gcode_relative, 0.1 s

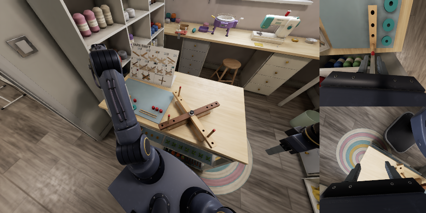R 406 -261 233, 0 0 -100, -77 64 0, 70. L 306 716 154, -2 14 -99, -99 -10 0, 24. Base. Head 37 54. Camera 30 46 673, 47 36 -81, 61 -80 0

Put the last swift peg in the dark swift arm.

T2 G91 G1 X0.1 Y0.2 Z-9.6
